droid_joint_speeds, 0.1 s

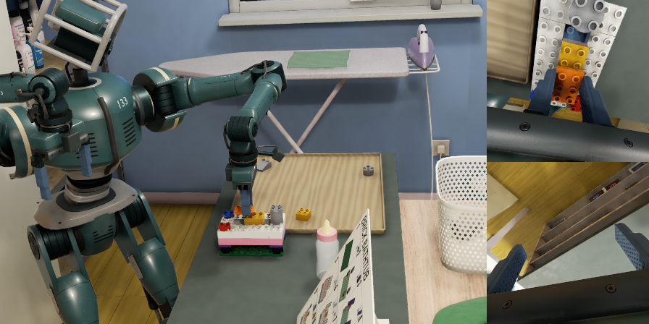R joints -31 139 51 93 130 -94 18, 433 -250 325, 1 0 -100, -35 94 -1, 110. L joints 104 43 -104 102 -81 84 101, 462 188 114, 0 -1 -100, 70 -72 0, 30. Torso joints 366. Base. Camera 1776 -778 945, -74 54 -40, 62 78 -7

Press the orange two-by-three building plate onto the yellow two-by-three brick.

[0.00, 0.00, 0.00, 0.00, 0.00, 0.00, 0.00, 0.00, -0.03, 0.02, -0.01, -0.06, -0.02, -0.02, -0.08, 0.83, 0.000, 0.000, 0.000, 0.00]
